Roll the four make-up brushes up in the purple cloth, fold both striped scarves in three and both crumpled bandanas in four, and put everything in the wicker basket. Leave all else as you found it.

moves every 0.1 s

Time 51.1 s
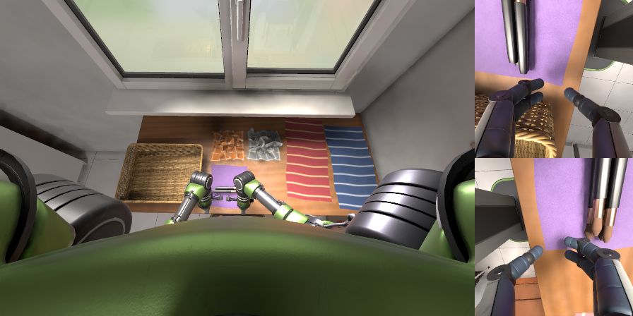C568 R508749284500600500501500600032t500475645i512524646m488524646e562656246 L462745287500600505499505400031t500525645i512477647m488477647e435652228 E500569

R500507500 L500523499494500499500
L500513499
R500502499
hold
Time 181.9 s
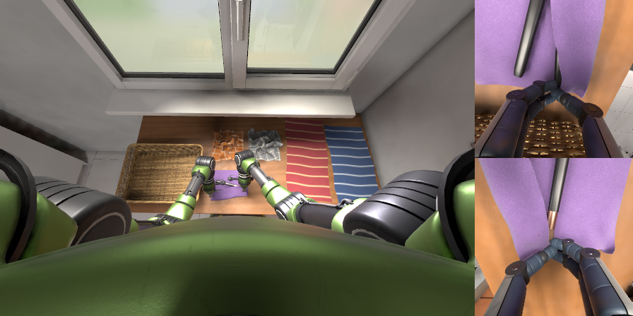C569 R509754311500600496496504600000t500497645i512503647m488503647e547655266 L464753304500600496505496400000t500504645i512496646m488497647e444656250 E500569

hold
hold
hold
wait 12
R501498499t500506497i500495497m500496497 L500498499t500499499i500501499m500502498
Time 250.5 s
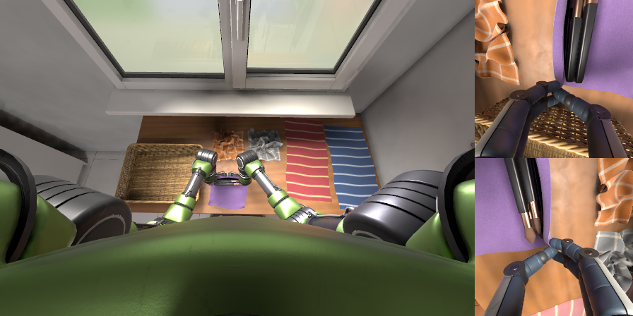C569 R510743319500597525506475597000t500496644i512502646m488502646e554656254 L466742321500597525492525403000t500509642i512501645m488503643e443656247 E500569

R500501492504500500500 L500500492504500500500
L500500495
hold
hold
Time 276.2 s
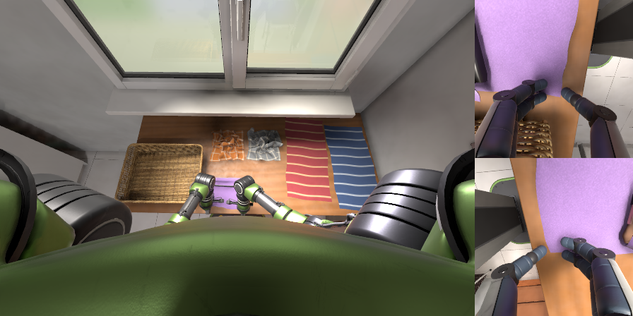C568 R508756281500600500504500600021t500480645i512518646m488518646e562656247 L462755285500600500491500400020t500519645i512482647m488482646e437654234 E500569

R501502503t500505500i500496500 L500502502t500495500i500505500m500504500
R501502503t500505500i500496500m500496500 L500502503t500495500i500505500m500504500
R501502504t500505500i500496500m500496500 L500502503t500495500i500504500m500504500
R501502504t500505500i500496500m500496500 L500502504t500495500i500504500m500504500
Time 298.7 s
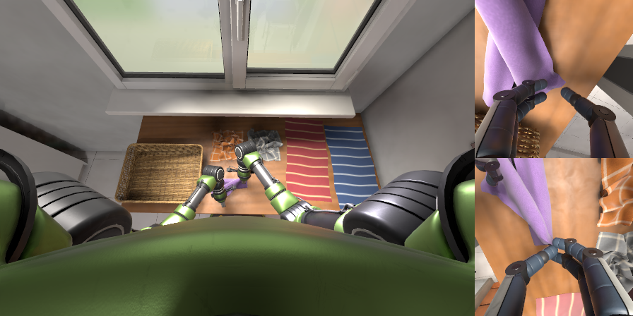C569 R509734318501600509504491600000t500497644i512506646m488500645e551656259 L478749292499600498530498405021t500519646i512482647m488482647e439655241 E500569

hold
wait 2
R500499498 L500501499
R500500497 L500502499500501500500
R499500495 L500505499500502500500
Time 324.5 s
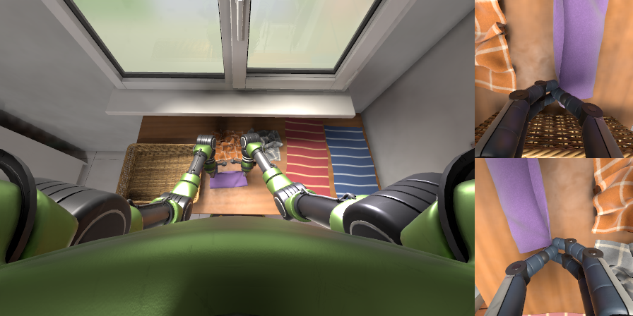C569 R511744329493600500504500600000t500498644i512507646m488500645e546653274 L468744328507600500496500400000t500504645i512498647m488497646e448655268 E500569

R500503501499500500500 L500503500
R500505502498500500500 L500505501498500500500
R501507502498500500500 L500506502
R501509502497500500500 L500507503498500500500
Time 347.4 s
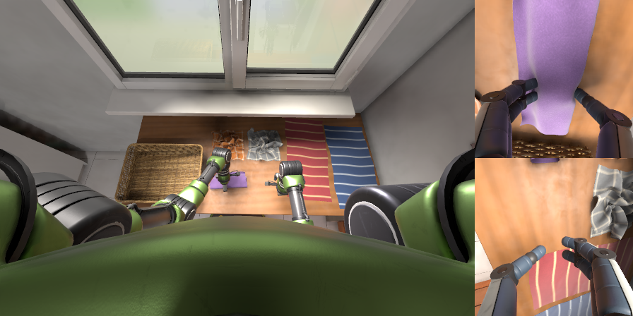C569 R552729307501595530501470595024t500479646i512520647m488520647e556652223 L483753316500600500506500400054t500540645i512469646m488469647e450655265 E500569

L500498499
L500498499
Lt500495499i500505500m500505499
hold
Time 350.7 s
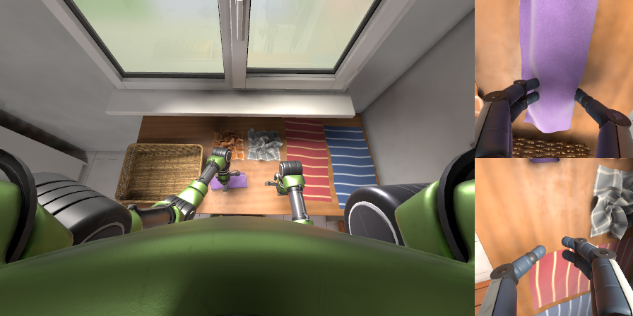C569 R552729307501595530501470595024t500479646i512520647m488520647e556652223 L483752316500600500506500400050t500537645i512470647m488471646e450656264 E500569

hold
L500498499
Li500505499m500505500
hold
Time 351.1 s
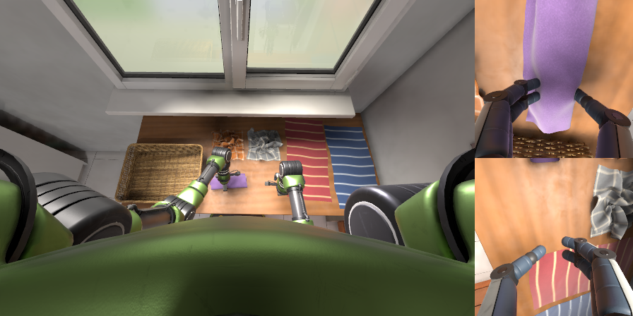C569 R552729307501595530501470595024t500479646i512520647m488520647e556652223 L483751316500600500506500400048t500537645i512471646m488472646e450656264 E500569

L500499499t500495500m500505500
hold
L499499499m500505499
L499499499i500504499
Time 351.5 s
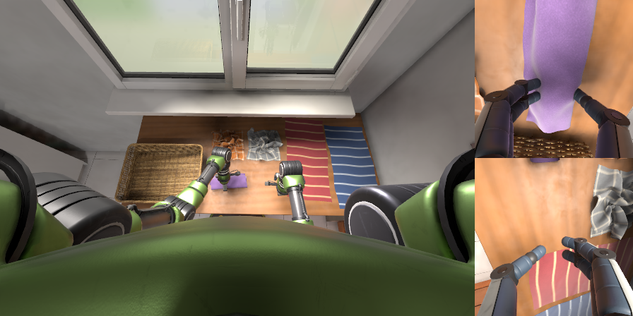C569 R552729307501595530501470595024t500479646i512520647m488520647e556652223 L483751316500600500506500400047t500536645i512472646m488473647e450656264 E500569

L500499500m500505499
L500499500t500495499
L500498500
Li500504500
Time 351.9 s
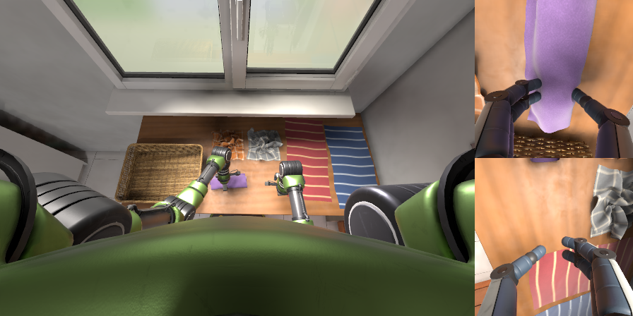C569 R552729307501595530501470595024t500479646i512520647m488520647e556652223 L483751316500600500506500400045t500535645i512473646m488474646e449656264 E500569

Lt500495500m500505499
hold
Lt500495500
Li500504499m500505499
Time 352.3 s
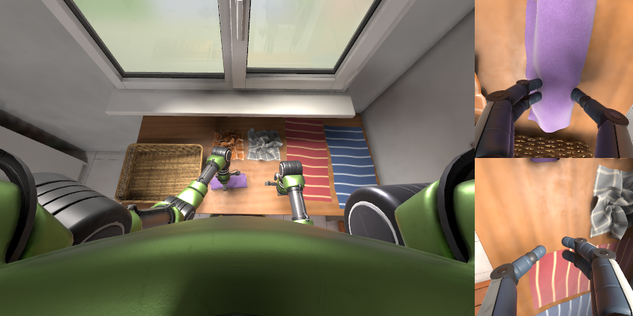C569 R552729307501595530501470595024t500479646i512520647m488520647e556652223 L483750316500600500506500400043t500535645i512474646m488475646e449656264 E500569

hold
hold
hold
hold
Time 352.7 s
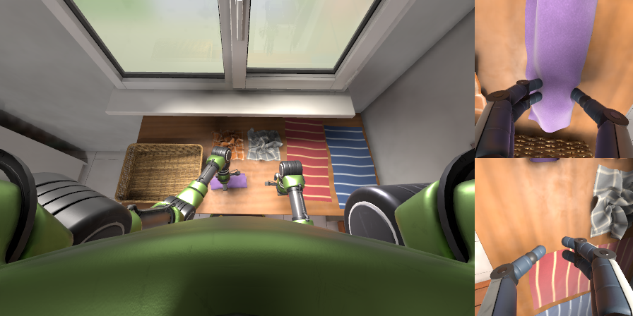C569 R552729307501595530501470595024t500479646i512520647m488520647e556652223 L483750316500600500506500400043t500535645i512475646m488475646e449656264 E500569

hold
hold
hold
hold
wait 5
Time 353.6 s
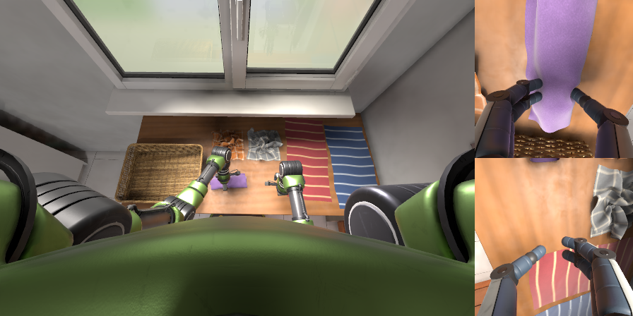C569 R552729307501595530501470595024t500479646i512520647m488520647e556652223 L483750316500600500506500400043t500535645i512475646m488475646e449656264 E500569

hold
hold
Lt500495499
hold
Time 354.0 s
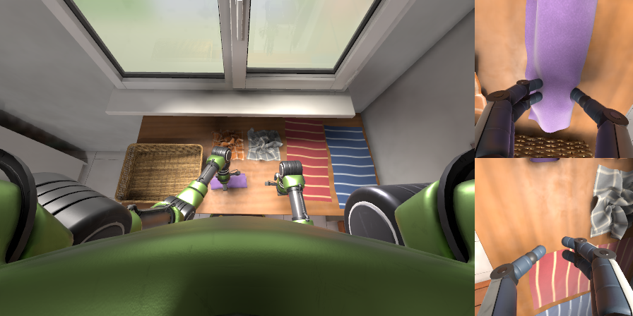C569 R552729307501595530501470595024t500479646i512520647m488520647e556652223 L483750316500600500506500400042t500534645i512475646m488476646e449656264 E500569

hold
hold
Lt500495500
hold
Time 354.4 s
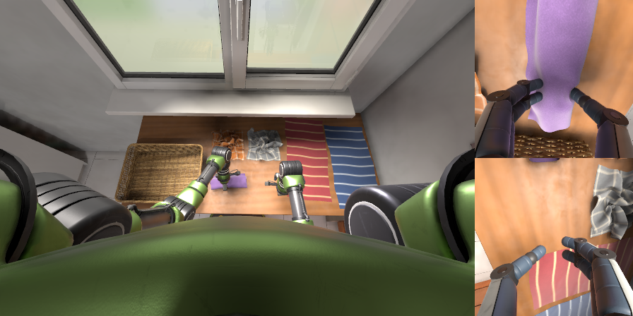C569 R552729307501595530501470595024t500479646i512520647m488520647e556652223 L483750316500600500506500400041t500533645i512476646m488476646e449656264 E500569

hold
Li500503500m500504500
hold
Lm500505499
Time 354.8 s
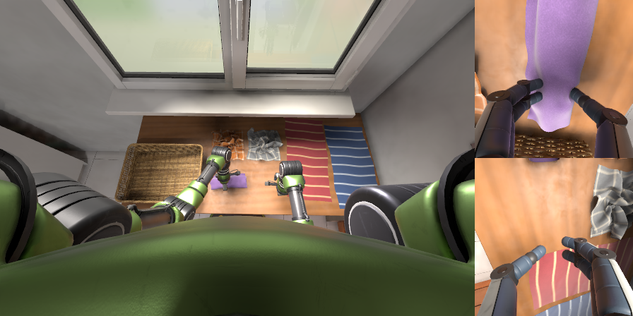C568 R552729307501595530501470595024t500479646i512520647m488520647e556652223 L483750316500600500506500400040t500533645i512475646m488476646e449656264 E500569

Lt500495499i500504499m500505499
hold
hold
hold
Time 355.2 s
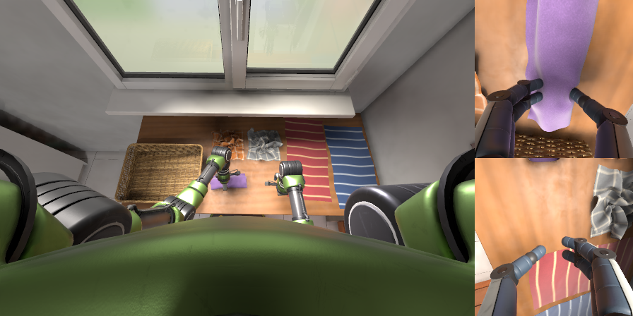C568 R552729307501595530501470595024t500479646i512520647m488520647e556652223 L483750316500600500506500400040t500533645i512476646m488476646e449656264 E500569

hold
hold
hold
hold
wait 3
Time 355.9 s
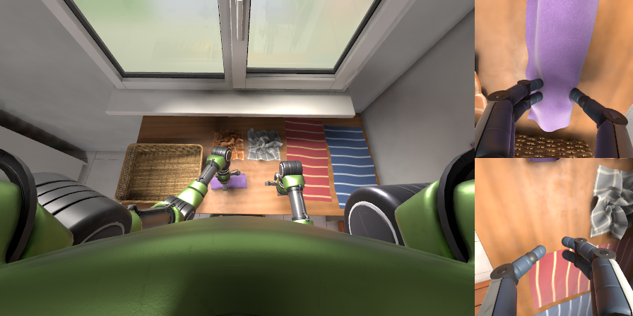C568 R552729307501595530501470595024t500479646i512520647m488520647e556652223 L483750316500600500506500400040t500533645i512476646m488476646e449656264 E500569

hold
hold
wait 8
L500500499
hold
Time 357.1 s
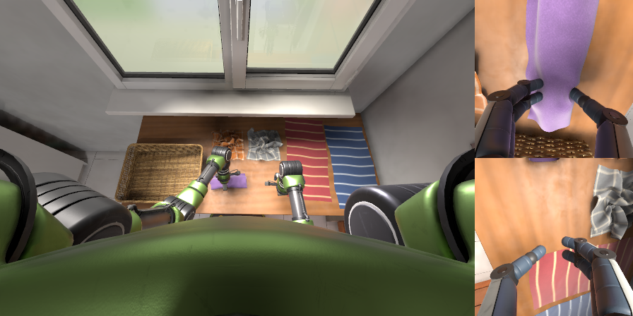C569 R552729307501595530501470595024t500479646i512520647m488520647e556652223 L483750316500600500506500400040t500533645i512476646m488476646e449656264 E500569

L500499498
hold
L499499498
Lt500496500i500503500m500504500
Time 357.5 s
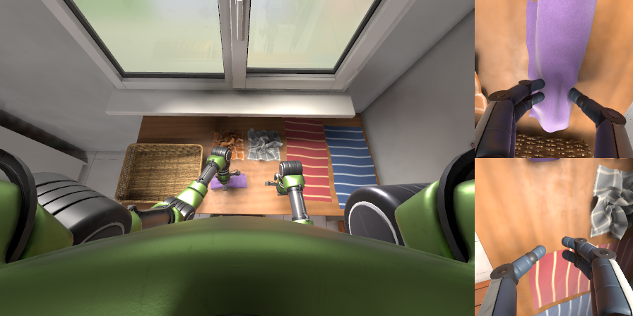C569 R552729307501595530501470595024t500479646i512520647m488520647e556652223 L483750316500600500506500400034t500529644i512478646m488479646e449656263 E500569

L499498499i500503500
L500498499t500496500i500504500m500504500
L500498499t500495499i500505499m500505499
Lt500495499i500505499m500506499
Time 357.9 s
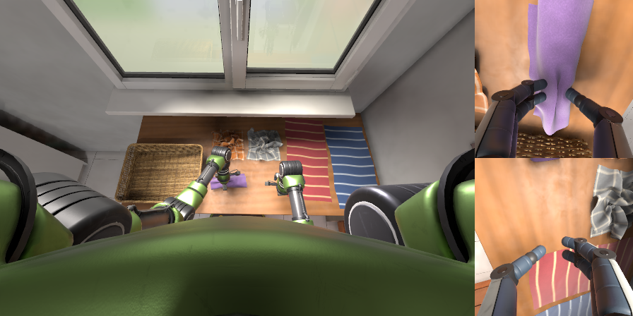C569 R552729307501595530501470595024t500479646i512520647m488520647e556652223 L483749316500600500506500400026t500525644i512482645m488482646e449656263 E500569

L500499499
L500499499t500498500i500503500
L500498498
Lt500498500i500502500
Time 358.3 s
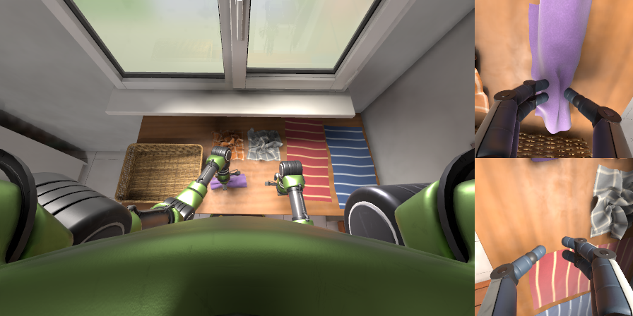C569 R552729307501595530501470595024t500479646i512520647m488520647e556652223 L483749316500600500506500400021t500523644i512484645m488485646e449656263 E500569

Li500503500m500503500
Lt500497500m500503500
Lt500498500
Lt500498500i500503499m500503499
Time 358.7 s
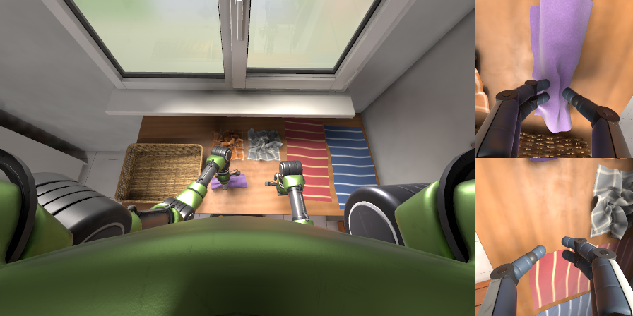C569 R552729307501595530501470595024t500479646i512520647m488520647e556652223 L483748316500600500506500400018t500521644i512486646m488487646e449656262 E500569

Lm500503499
Lt500497499i500503499m500504499
Lt500496499i500504499
Lm500504499
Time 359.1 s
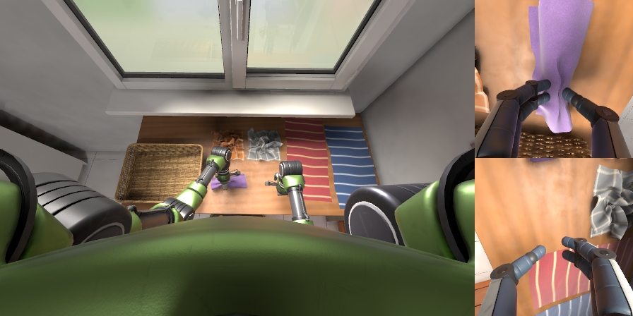C569 R552729307501595530501470595024t500479646i512520647m488520647e556652223 L483748316500600500506500400016t500520644i512487645m488488646e449656262 E500569

Lt500495499i500505499m500505499
Lt500494499i500505499m500506498
Li500505499m500507498
L499500499t500493498i500506498m500507497
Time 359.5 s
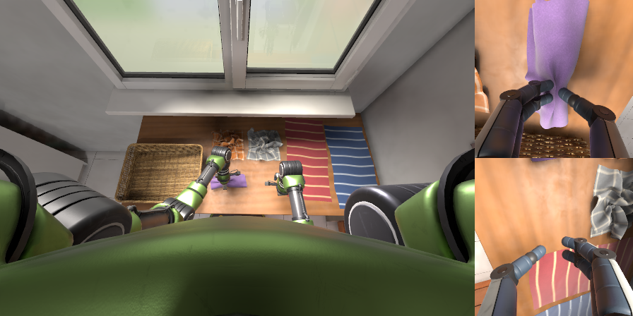C569 R552729307501595530501470595024t500479646i512520647m488520647e556652223 L483749316500600500506500400005t500515643i512492645m488493644e449656262 E500569

Lt500494498i500506498m500506498
Lt500494498i500506499m500505499
Lt500495498i500505499m500505499
Lt500494498i500505499m500505499
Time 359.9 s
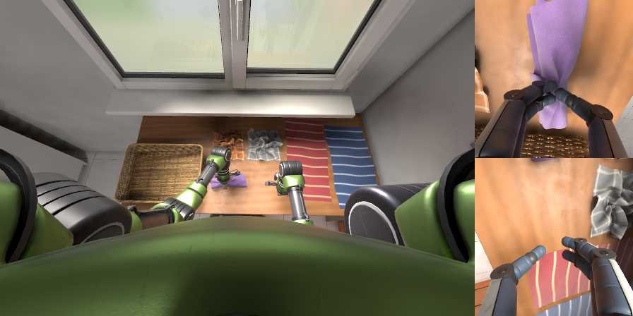C569 R552729307501595530501470595024t500479646i512520647m488520647e556652223 L483748316500600500506500400000t500510642i512497644m488498643e449656262 E500569

Lt500493498i500505498m500506498
Lt500493498i500506498m500506498
Lt500492497i500507497m500507497
Lt500491496i500508497m500508497
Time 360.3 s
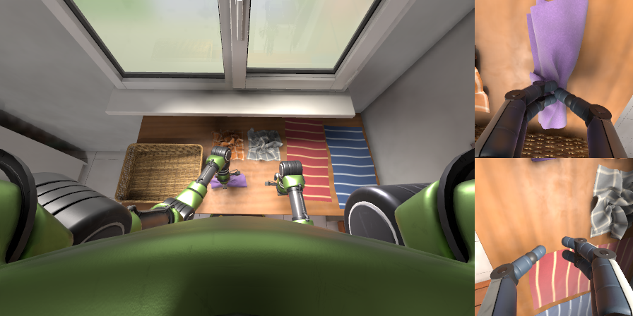C569 R552729307501595530501470595024t500479646i512520647m488520647e556652223 L483748316500600500506500400000t500509642i512497644m488499644e449656262 E500569

Lt500490495i500509496m500509496
Lt500489495
Lt500488494i500510495m500509495
Lt500487494i500511495m500510495
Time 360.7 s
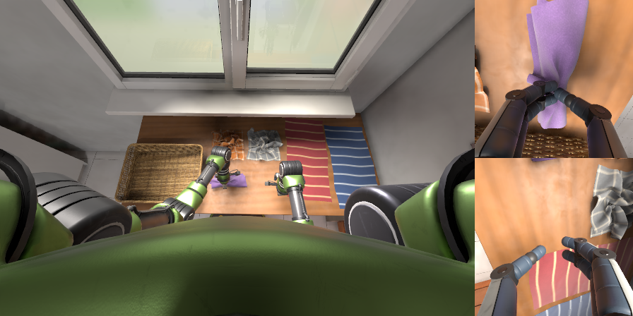C569 R552729307501595530501470595024t500479646i512520647m488520647e556652223 L483748316500600500506500400000t500509642i512498644m488500644e449656262 E500569

hold
hold
hold
Lt500488494i500512494m500509496
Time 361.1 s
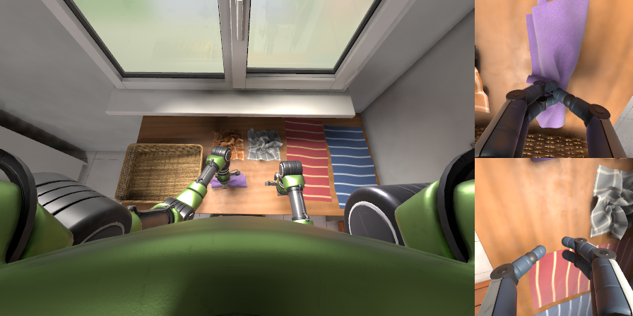C569 R552729307501595530501470595024t500479646i512520647m488520647e556652223 L483748316500600500506500400000t500507641i512498645m488501643e449656262 E500569

hold
L500499499
L500498499
L500496499
L500495499
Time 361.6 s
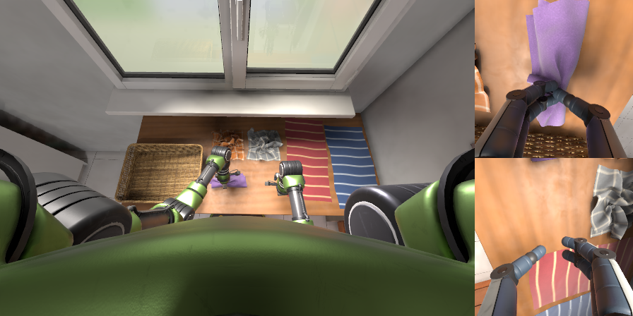C569 R552729307501595530501470595024t500479646i512520647m488520647e556652223 L483748316500600500506500400000t500507641i512498645m488502643e449656262 E500569

L500493499
L499493499
L499493500
L499494500
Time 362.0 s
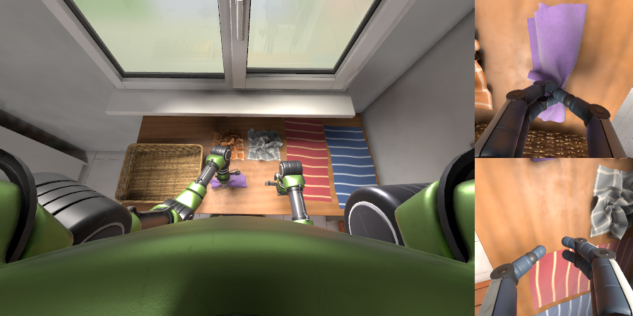C569 R552729307501595530501470595024t500479646i512520647m488520647e556652223 L483746316500600500506500400000t500507641i512498645m488502643e448656261 E500569

hold
L500497499
hold
hold
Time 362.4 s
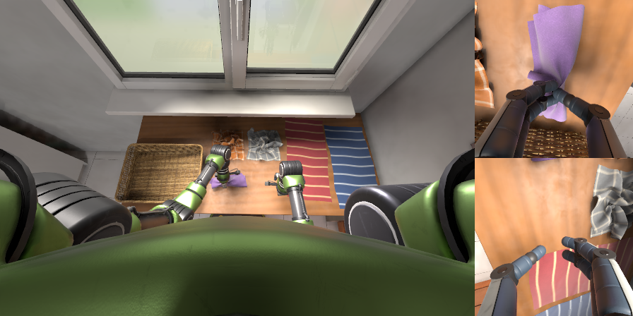C569 R552729307501595530501470595024t500479646i512520647m488520647e556652223 L483745316500600500506500400000t500507641i512498645m488502643e448656261 E500569

hold
hold
hold
L500500501
L500501503
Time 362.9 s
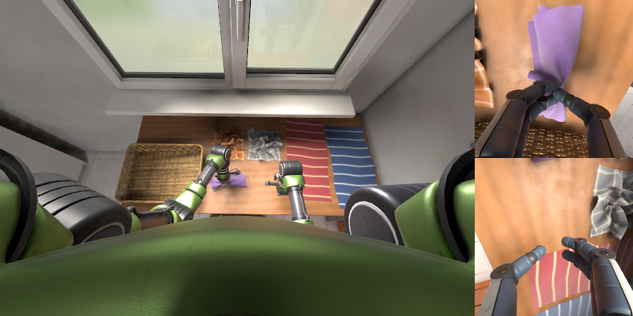C569 R552729307501595530501470595024t500479646i512520647m488520647e556652223 L483745316500600500506500400000t500507641i512498645m488502643e448656261 E500569

L499502505
L499502507
L499504508
L500505507
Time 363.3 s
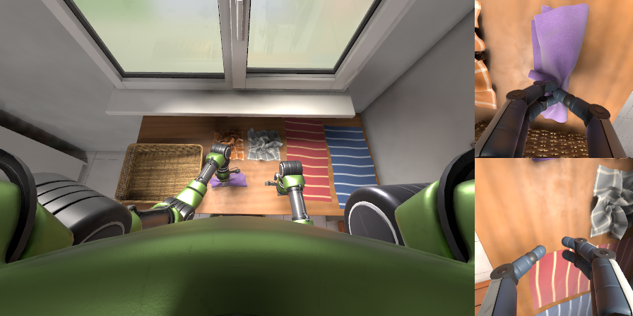C569 R552729307501595530501470595024t500479646i512520647m488520647e556652223 L482746318500600500506500400000t500507641i512498645m488502643e449656263 E500569

L500504506
L500503504
L500502502
hold
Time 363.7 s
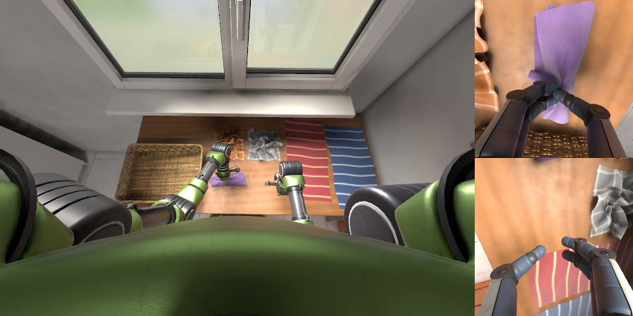C569 R552729307501595530501470595024t500479646i512520647m488520647e556652223 L483747320500600500506500400000t500507641i512498645m488502643e450655266 E500569

hold
hold
L500499501
L500499502t500492497i500507496m500503498
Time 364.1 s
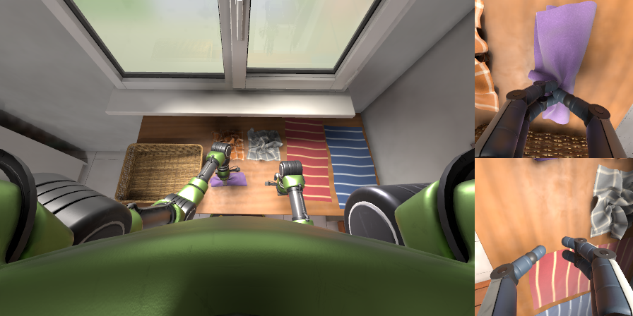C569 R552729307501595530501470595024t500479646i512520647m488520647e556652223 L483747320500600500506500400000t500507641i512498645m488502643e450655266 E500569

L500499503t500503501i500494500m500490501
L499500504t500513504i500484502m500481503
L499500506t500515504i500481502m500480503
L499500506i500486502m500485502
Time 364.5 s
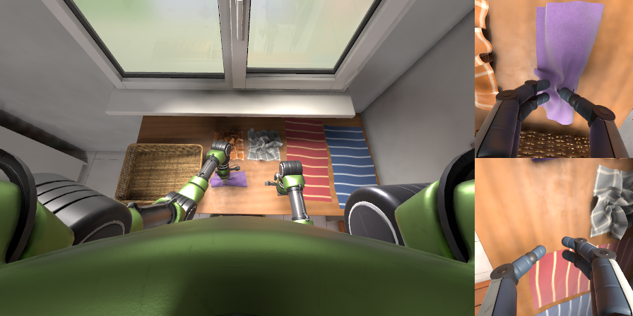C569 R552729307501595530501470595024t500479646i512520647m488520647e556652223 L483747322500600500506500400019t500519645i512483646m488484646e451655267 E500569

L500499506
L500499506i500498500
L500499506
L499499506
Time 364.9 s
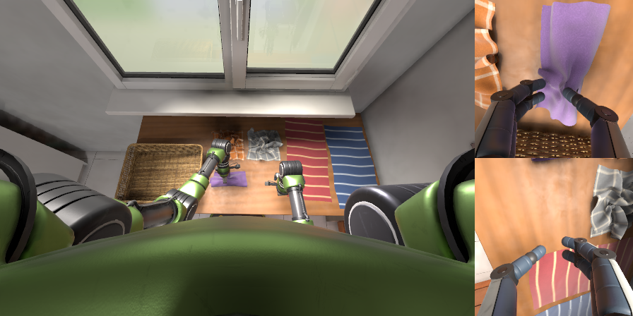C569 R552729307501595530501470595024t500479646i512520647m488520647e556652223 L483747324500600500506500400026t500522646i512479647m488479646e451655270 E500569

L499499505
L499499503
hold
hold
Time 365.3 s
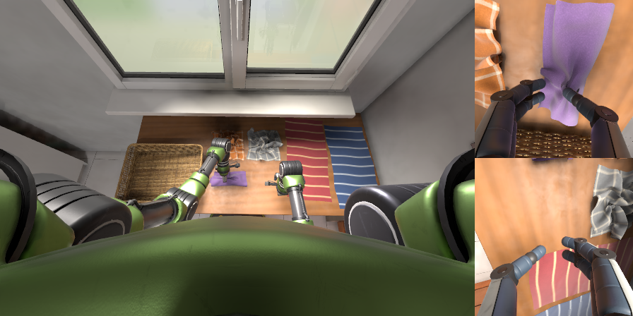C569 R552729307501595530501470595024t500479646i512520647m488520647e556652223 L482747326500600500506500400026t500522646i512479647m488479646e452654271 E500569

hold
R499500499 L500499500
R494501502499500500500 L500498500
R487502506498499500500 L499496501501500500500
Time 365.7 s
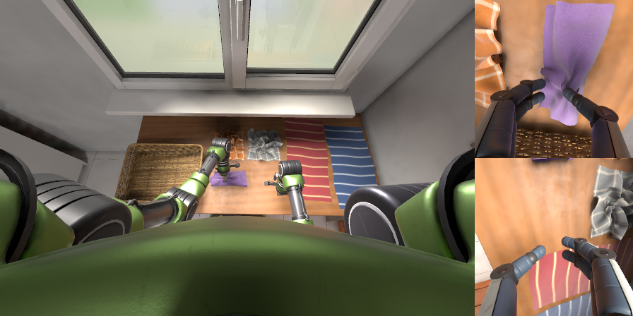C569 R552729308501595530501470595024t500479646i512520647m488520647e557652224 L482747326500600500506500400026t500522646i512479647m488479646e452654271 E500569

R478504511497499500500 L497493502503501500500
R470507515496499500500 L495491503504501500500
R463509518495498500500 L493490503504501500500
R459510520494498500500 L491490503504501500500
